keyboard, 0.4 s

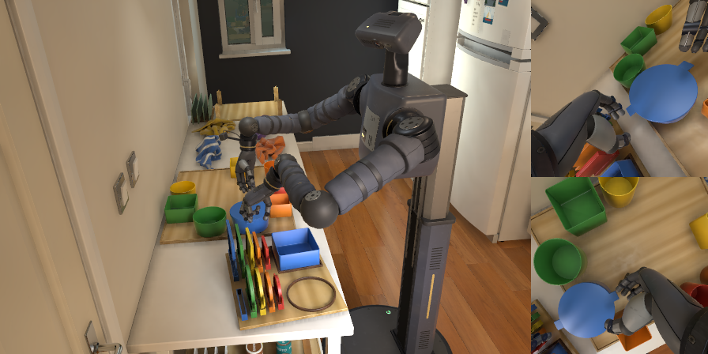R -109 775 1465, 23 68 -70, -44 71 54, 53, tips 15 6 124, 21 74 125, 4 74 125, -12 70 122, -28 76 109. L -69 790 1272, 2 100 0, 100 -2 -6, 34, tips 15 -22 124, 24 -71 125, 6 -71 125, -10 -40 66, -21 -39 59. Base. Camera 894, -2 45 89, 100 5 0

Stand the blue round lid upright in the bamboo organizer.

R> a1 f8 w16 k12 e7 l7 x26 thumb 0 15 0 index 0 -5 0 middle 0 -4 0 little 0 -4 0 L> a20 f1 w7 q15 j1
